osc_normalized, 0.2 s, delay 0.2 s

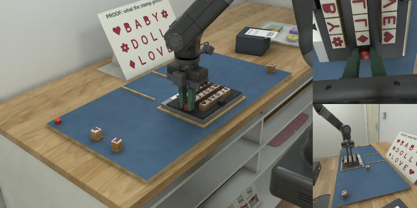R 462 55 50, 0 0 -100, -100 5 0, 17. Camera -111 864 604, 57 -67 -48, -77 -63 -4

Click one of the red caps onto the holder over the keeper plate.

[0.000, 0.000, 0.000, 0.000, 0.000, 0.000, 0.49]
